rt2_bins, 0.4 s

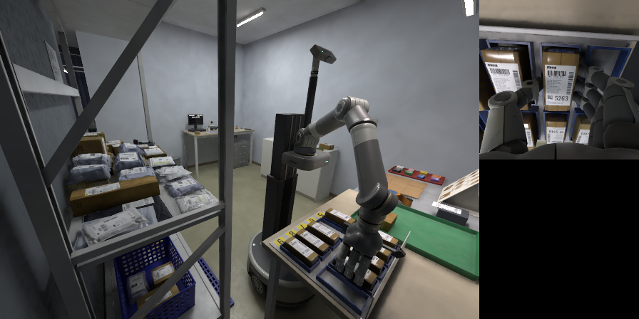R 567 -389 887, 0 0 -100, 2 -100 0, 53, tips 0 -39 175, 30 37 178, 0 37 178, -30 37 178. Base. Camera 698 -1014 1434, -76 57 -31, 59 81 3

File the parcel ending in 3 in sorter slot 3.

0 128 128 128 128 128 128 160 128 115 130 128 137 129 128 137 129 128 137 129 128 128 128
